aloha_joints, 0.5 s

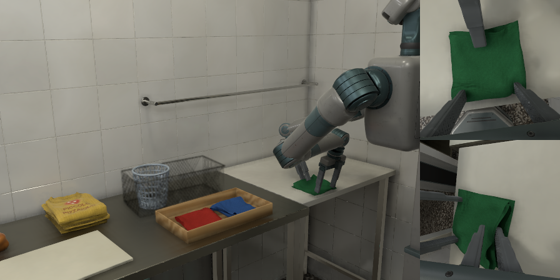R joints 68 7 -94 39 95 -95 -61, 619 -113 34, -50 -3 -87, 86 6 -50, 22. L joints 49 0 -85 91 34 -95 90, 503 -125 22, 25 2 -97, 6 -100 0, 100. Torso joints 933. Base. Camera -767 1295 710, 83 -51 -24, -53 -85 -2
[0.852, 0.002, -1.477, 1.593, 0.597, -1.656, 1.563, 0.78, 1.188, 0.115, -1.638, 0.684, 1.666, -1.660, -1.062, 0.17, 0.933, 0.000, 0.000, 0.000]

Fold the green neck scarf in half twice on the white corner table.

[0.852, 0.002, -1.477, 1.592, 0.597, -1.656, 1.563, 0.78, 1.205, 0.122, -1.629, 0.700, 1.670, -1.680, -1.052, 0.27, 0.933, 0.000, 0.000, 0.000]
